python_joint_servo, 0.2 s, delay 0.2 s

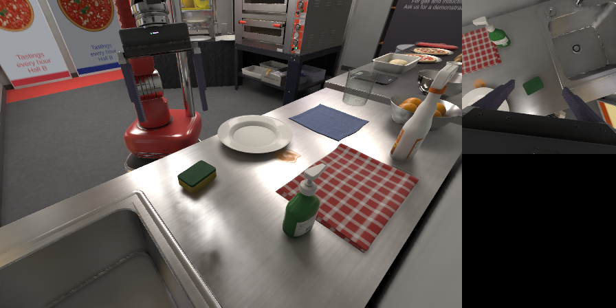R joints -32 7 91 -1 63 13, 512 301 223, 28 15 -95, 33 -94 -6, 128. Camera 950 478 433, -80 -9 -59, -10 100 -2
arm.servo_j([-0.557, 0.118, 1.595, -0.016, 1.107, 0.233])
arm.gripper.move(0.128)

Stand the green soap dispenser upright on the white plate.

arm.servo_j([-0.658, 0.217, 1.597, -0.036, 0.850, 0.192])
